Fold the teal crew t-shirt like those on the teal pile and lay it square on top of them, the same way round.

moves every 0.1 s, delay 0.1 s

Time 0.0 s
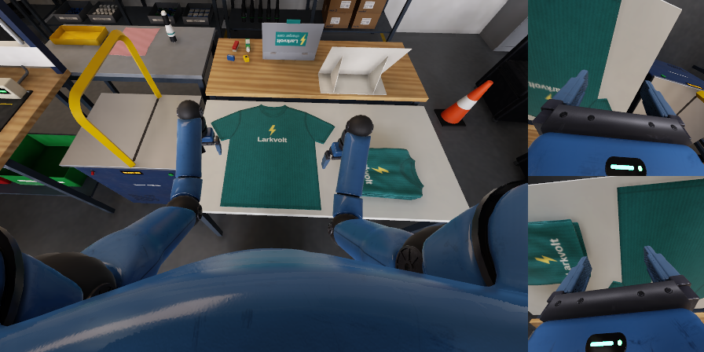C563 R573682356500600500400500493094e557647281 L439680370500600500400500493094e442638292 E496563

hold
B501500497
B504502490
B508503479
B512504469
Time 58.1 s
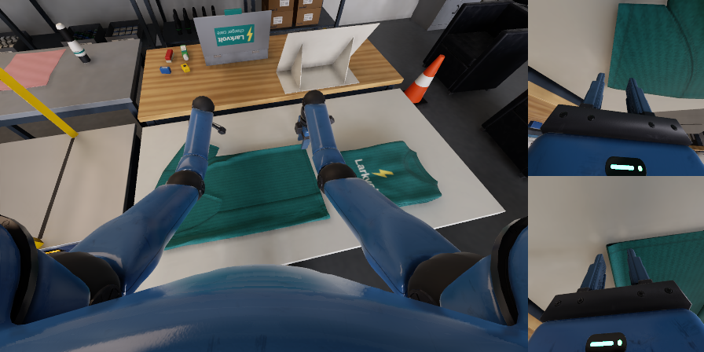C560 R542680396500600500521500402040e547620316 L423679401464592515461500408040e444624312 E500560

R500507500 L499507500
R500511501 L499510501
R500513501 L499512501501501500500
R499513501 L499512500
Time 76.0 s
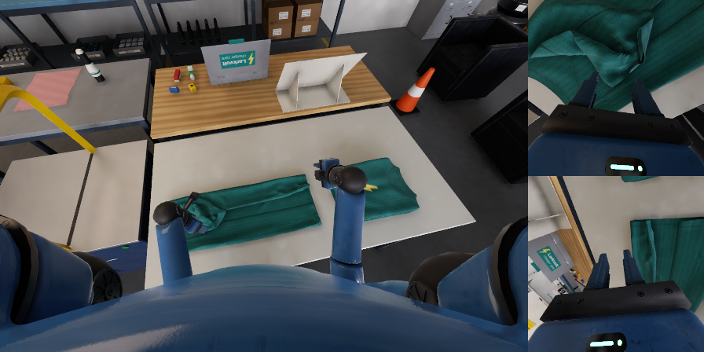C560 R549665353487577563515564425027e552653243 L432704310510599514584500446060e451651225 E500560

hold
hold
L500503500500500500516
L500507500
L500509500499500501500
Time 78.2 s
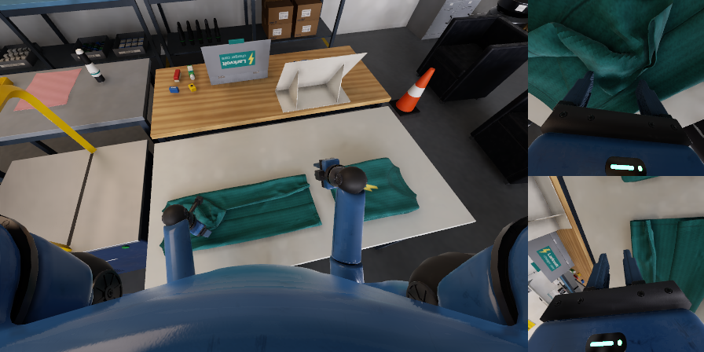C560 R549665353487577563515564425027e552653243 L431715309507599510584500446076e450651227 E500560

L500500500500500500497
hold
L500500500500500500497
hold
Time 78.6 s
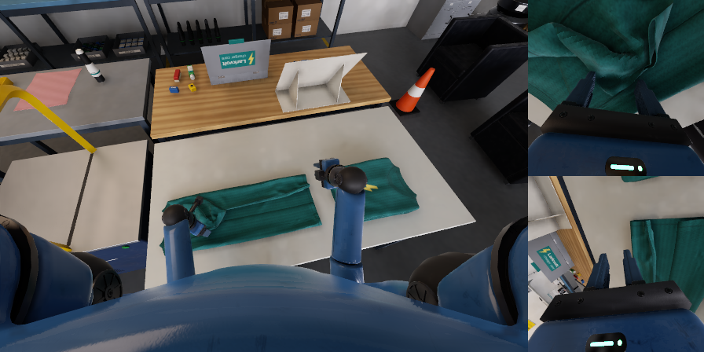C560 R549665353487577563515564425027e552653243 L431715309507599510584500446068e450651227 E500560

L500499500500500500497
hold
L500500500500500500497
hold
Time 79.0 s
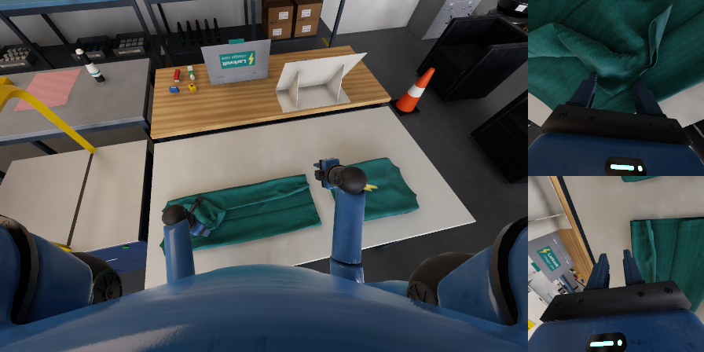C560 R549665353487577563515564425027e552653243 L431715309507599510584500446062e450651227 E500560

L500500500500500500497
hold
L500500499500500500497
hold
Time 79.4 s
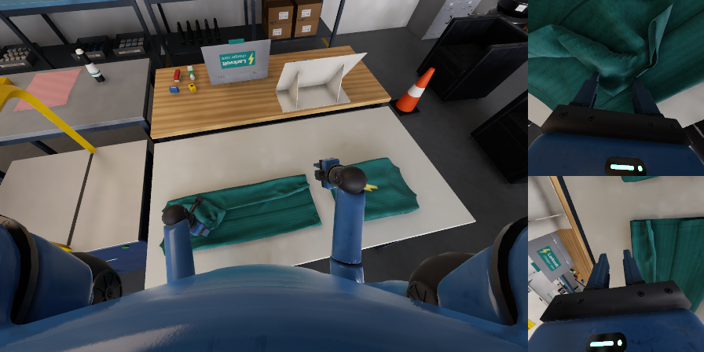C560 R549665353487577563515564425027e552653243 L431715309507599510584500446056e450651227 E500560

L500499500500500500497
hold
L500500500500500500497
hold
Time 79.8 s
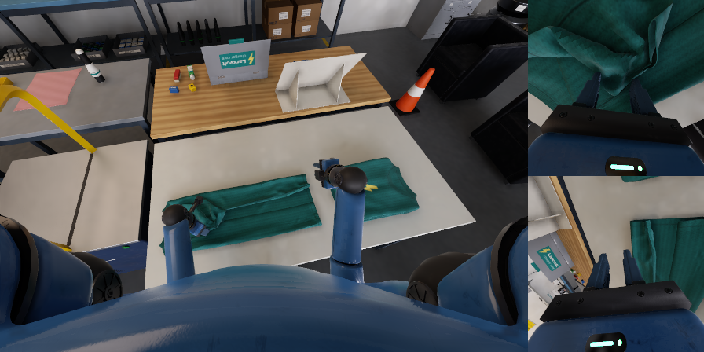C560 R549665353487577563515564425027e552653243 L431715309507599510584500446050e450651227 E500560

L500500500500500500497
hold
L500500500500500500497
hold
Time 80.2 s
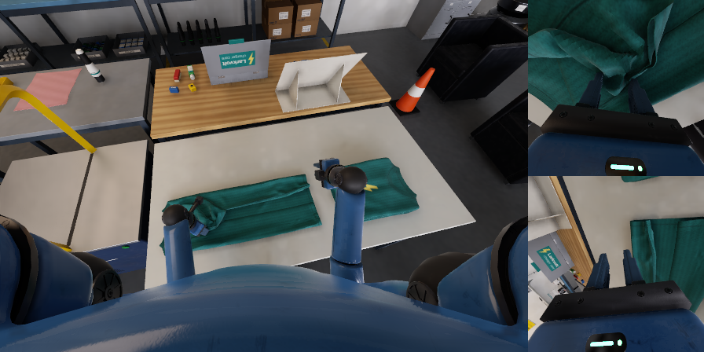C560 R549665353487577563515564425027e552653243 L431715309507599510584500446044e450651227 E500560

L500499500500500500497
hold
L500500500500500500497
hold
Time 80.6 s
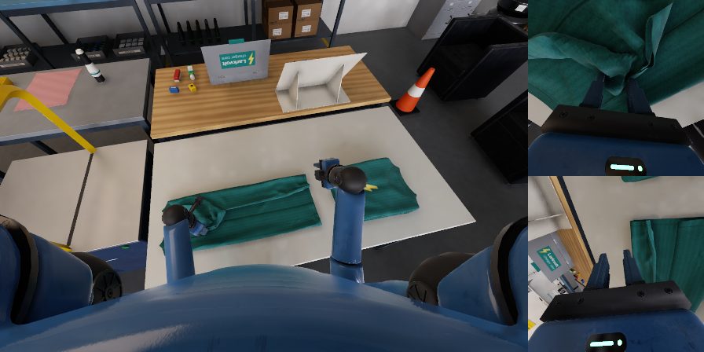C560 R549665353487577563515564425027e552653243 L431715309507599510584500446038e450651227 E500560

L500500500500500500497
hold
L500500500500500500497
hold
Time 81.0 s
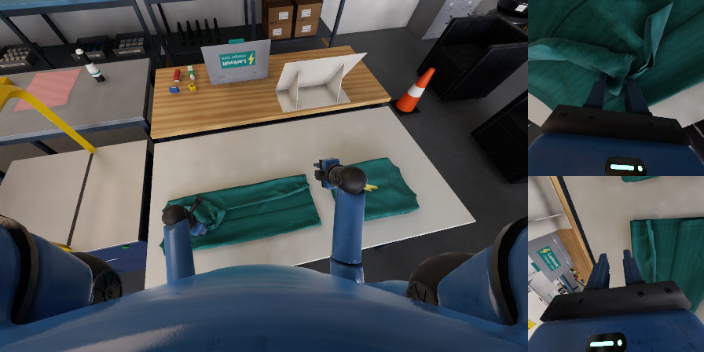C560 R549665353487577563515564425027e552653243 L431715309507599510584500446032e450651227 E500560

L500499500500500500497
hold
L500500500500500500497
hold
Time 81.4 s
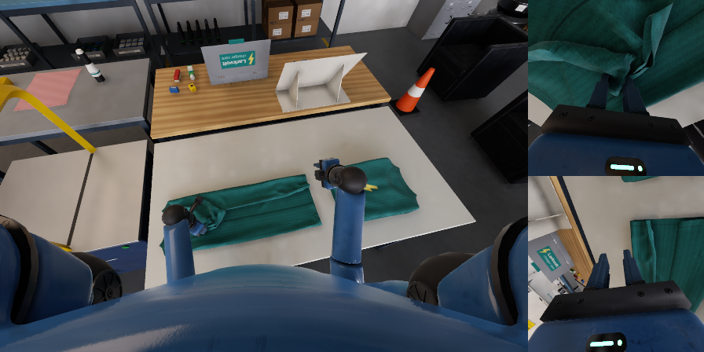C560 R549665353487577563515564425027e552653243 L431715309507599510584500446026e450651227 E500560

L500500500500500500497
hold
L500500500500500500497
hold
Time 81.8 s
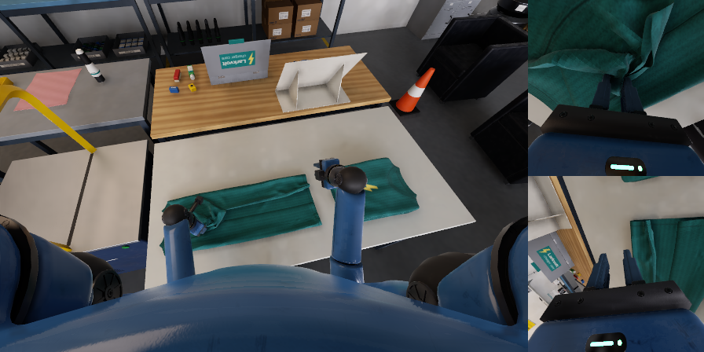C560 R549665353487577563515564425027e552653243 L431715309507599510584500446020e450651227 E500560

L500499500500500500497
hold
L500500500500500500497
hold
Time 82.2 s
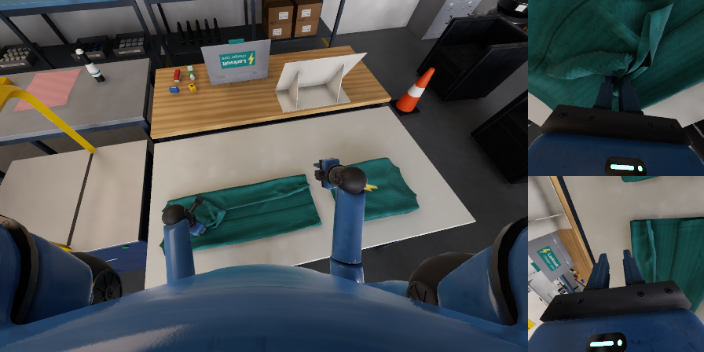C560 R549665353487577563515564425027e552653243 L431715309507599510584500446014e450651227 E500560

L500500499500500500497
hold
L500500500500500500497
hold
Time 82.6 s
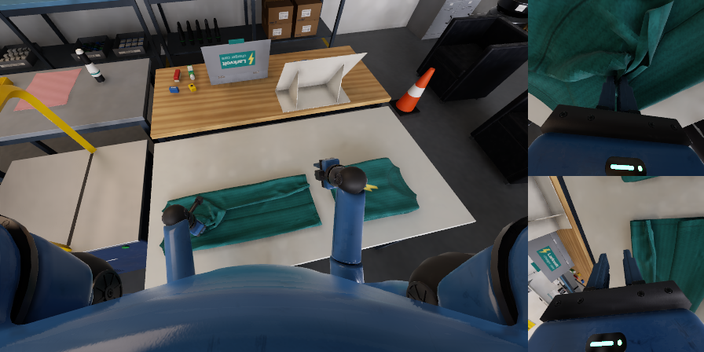C560 R549665353487577563515564425027e552653243 L431715309507599510584500446006e450651227 E500560

L500500500501500500497
hold
hold
L500499500
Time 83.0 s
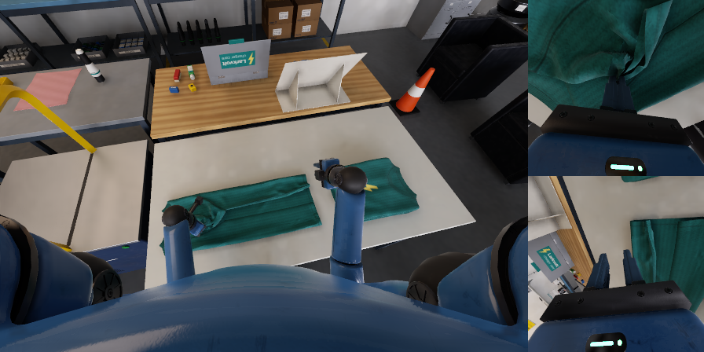C560 R549665353487577563515564425027e552653243 L431715309507599511584500446003e450651226 E500560

hold
L500500500499500500508
hold
hold
hold
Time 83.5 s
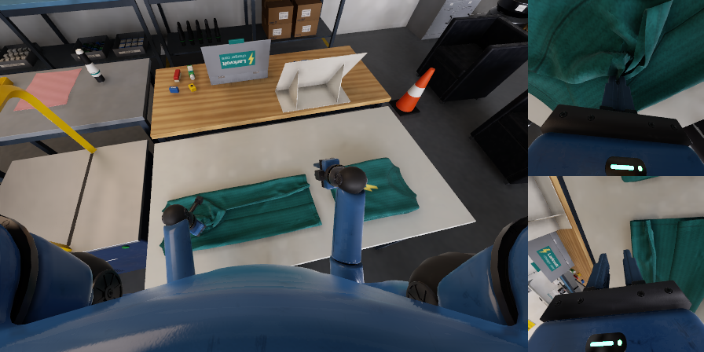C560 R549665353487577563515564425027e552653243 L431715309507599510584500446004e450651227 E500560

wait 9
L500496498500497501500
L500492495499495501500
L500491494499494501500
L500491494499494501500
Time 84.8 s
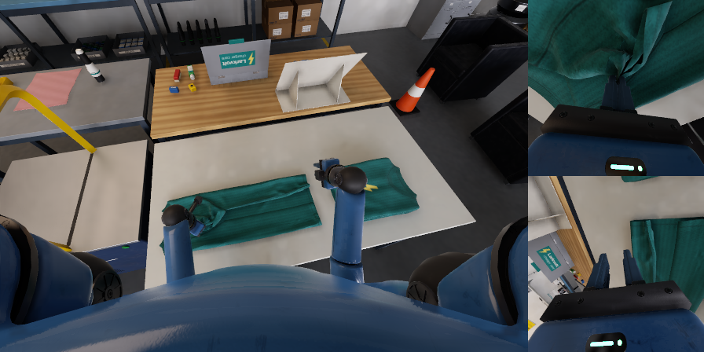C560 R549665353487577563515564425027e552653243 L431713308506599510587500450004e450651226 E500560

L500491494499494501500
L500493494498494501500
L500496494498494500500
L501499494499495500500
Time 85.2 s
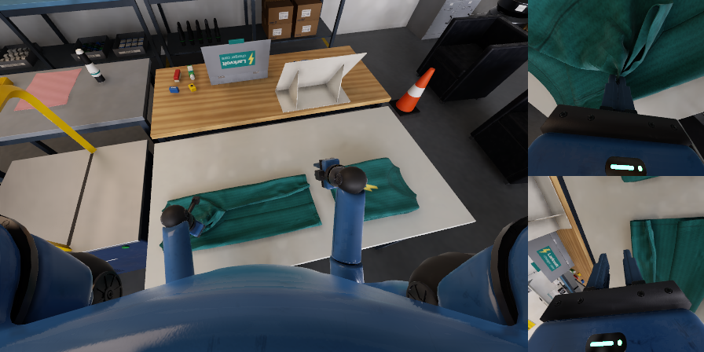C560 R549665353487577563515564425027e552653243 L431709305503600508591500458004e450650224 E500560

L501501494499495501500
L501501494499495501500
L501501494499495500500
L501501495499495500500
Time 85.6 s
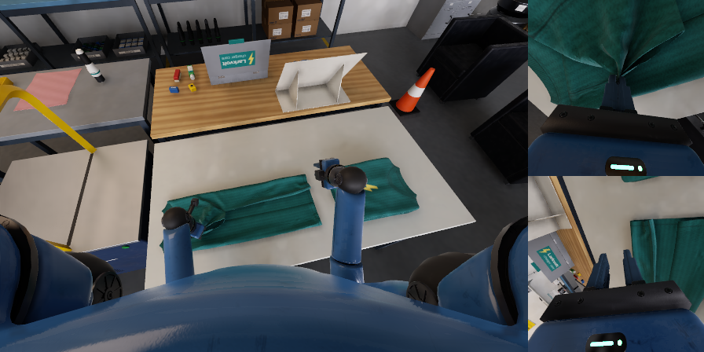C560 R549665353487577563515564425027e552653243 L432710303502600507594500465004e451650221 E500560

L501501495499495500500
L501501495499495500500
L500500496
hold
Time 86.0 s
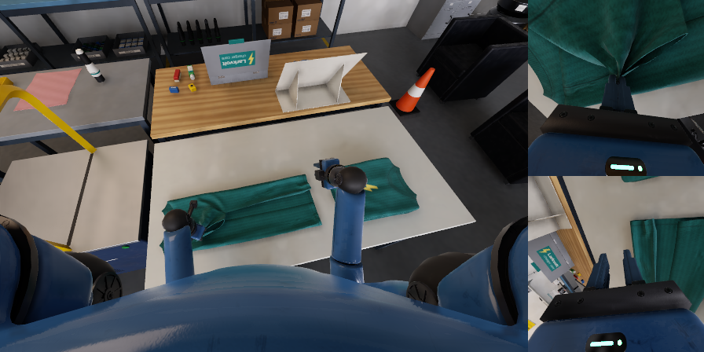C560 R549665353487577563515564425027e552653243 L432710301502600506596500472004e451649220 E500560

hold
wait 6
L500501500500500500540
L501505501500500501540
L502509502500500501540
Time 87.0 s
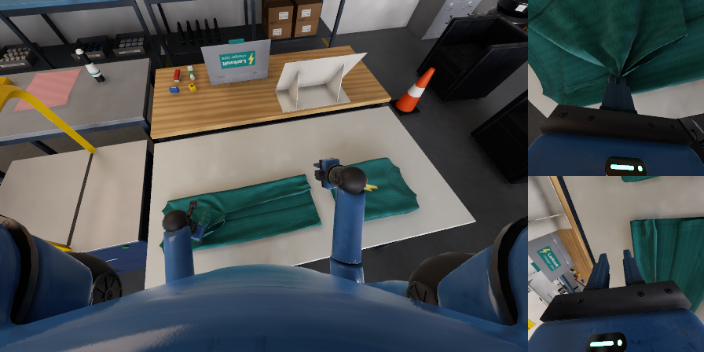C560 R549665353487577563515564425027e552653243 L432711300501600505596500472004e451649220 E500560

L501506501500500500540
L500502500499500500540
L500500500500500500527
L500498500
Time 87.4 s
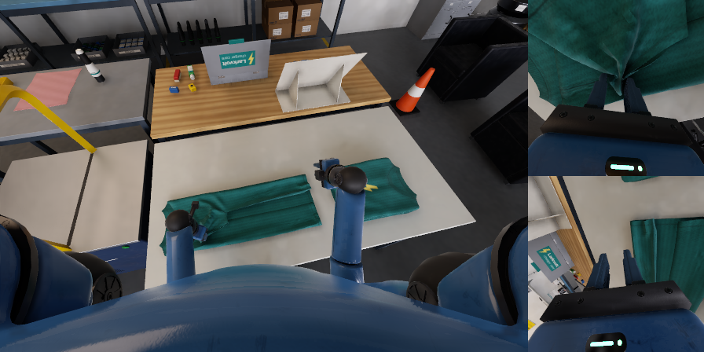C560 R549665353487577563515564425027e552653243 L433713301501600505596500472040e450649220 E500560

L500492501
L500486501500501500500
L500484501500502500500
L500484501
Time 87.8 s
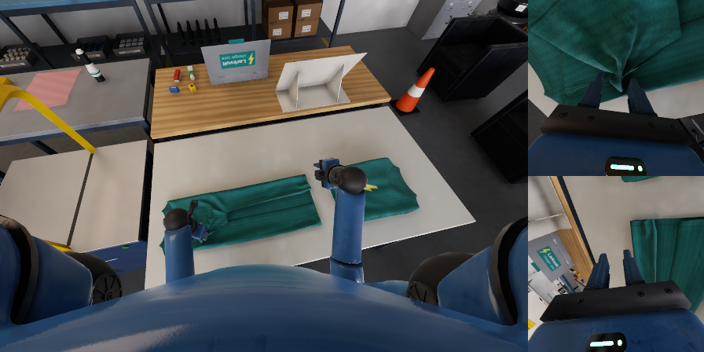C560 R549665353487577563515564425027e552653243 L433709301501600505596501471045e450649220 E500560

L500483501500501500500
L501483502499502500500
L505481507499506500500
L510479512500510500500
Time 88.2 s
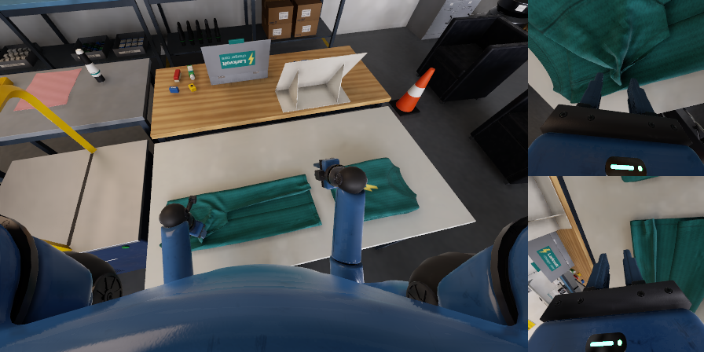C560 R549665353487577563515564425027e552653243 L433701302501600505595500468045e450650221 E500560

L513478514500511500500
L514478515500511500500
L514478514500511500500
L513479513500511499500
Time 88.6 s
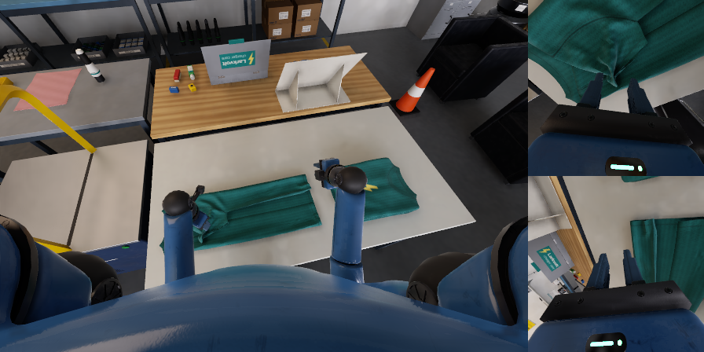C560 R549665353487577563515564425027e552653243 L439691308502600505588501453045e447651227 E500560

L508487508500507499500
L502496503
hold
hold
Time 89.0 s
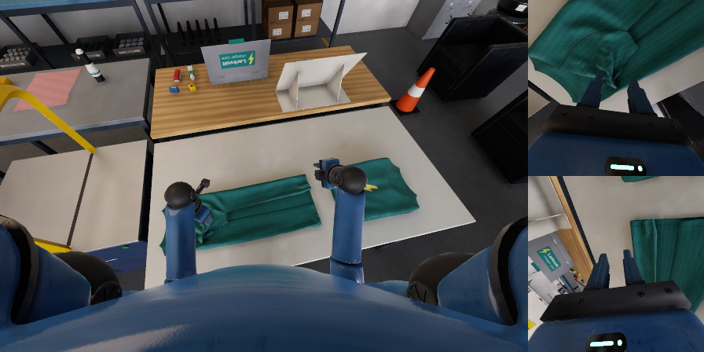C560 R549665353487577563515564425027e552653243 L442687311503600505584500445045e445652232 E500560

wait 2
B500499501
B499496505
B497491510
B495486515
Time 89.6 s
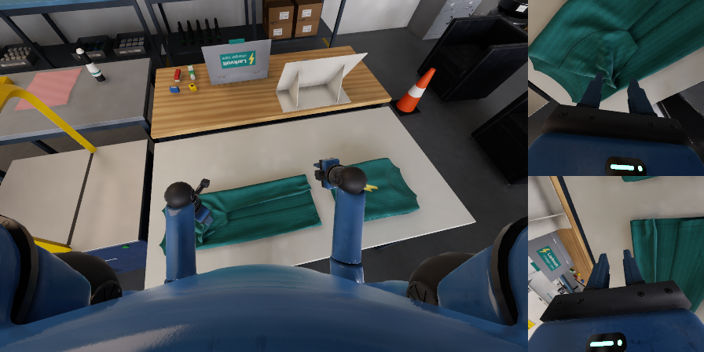C560 R550665352487577563515564425027e552653243 L442687311503600505584500445045e446652232 E500560

B494482520
B493478525
R501500500 B491474530
B490470535
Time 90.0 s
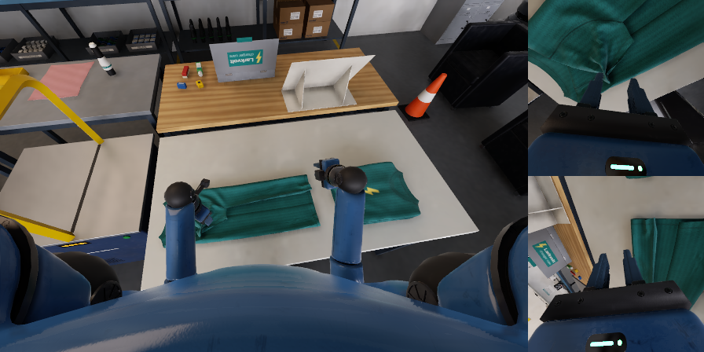C560 R550665353487577563515564425027e552653243 L442687311503600505584500445045e445652233 E500560

B489466539
B489463542
B488460545
B487458548
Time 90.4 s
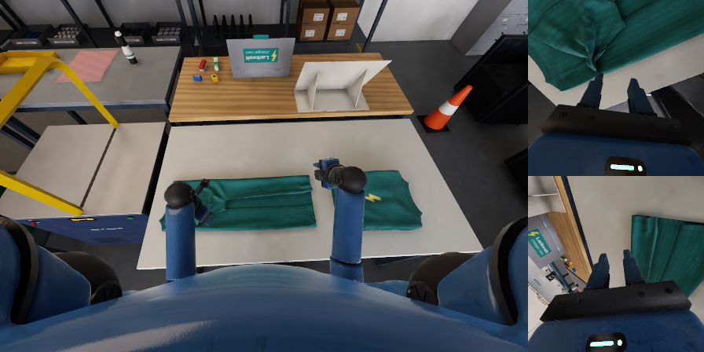C560 R550665353487577563515564425027e553653244 L442687311503600505584500445045e446652233 E500560

B486455551
B485453554
B485452555
B485451556
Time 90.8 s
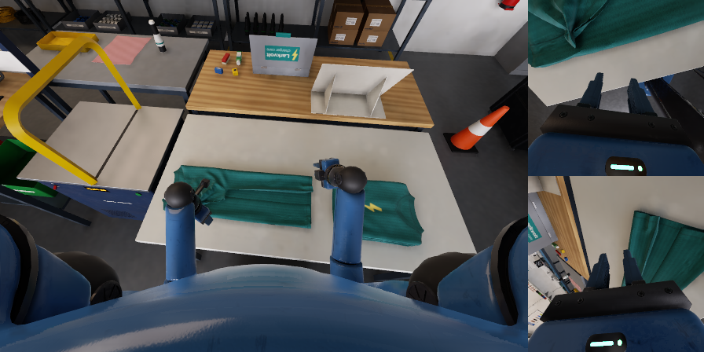C560 R549665353487577563515564425027e552653244 L442687311503600505584500445045e445652233 E500560

B485450557
B485449558
B485449558
B485450557
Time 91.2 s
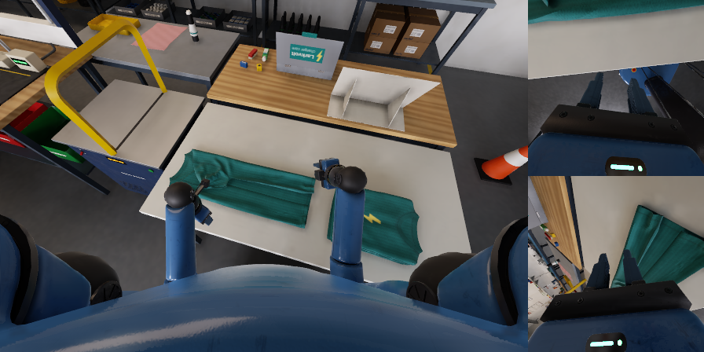C560 R549665353487577563515564425027e552653244 L442687311503600505584500445045e445652233 E500560

B485451556
B486453554
B486455552
B487457549
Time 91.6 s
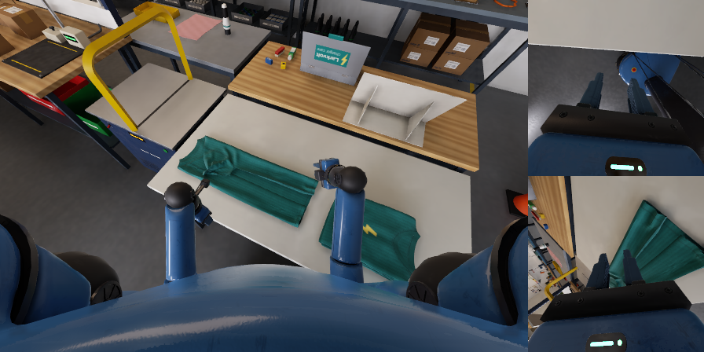C560 R549665353487577563515564425027e552653244 L441687311503600505584500445045e445652233 E500560

B487459546
B488462543
B489465540
B490469536
